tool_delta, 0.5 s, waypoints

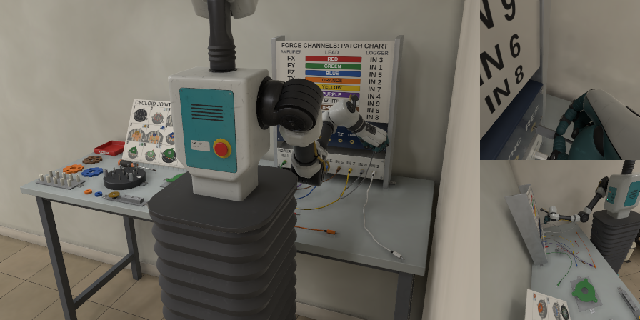R 473 567 1496, 20 88 44, 91 0 -41, 0, tips 17 36 107, 19 53 109, 7 45 64, -10 43 57, -22 41 51. Base. Camera 736, -2 36 93, 100 5 0

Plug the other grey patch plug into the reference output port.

R509500505500500500500t502510495i502492495m500500499r499500499l500501499 B500500500
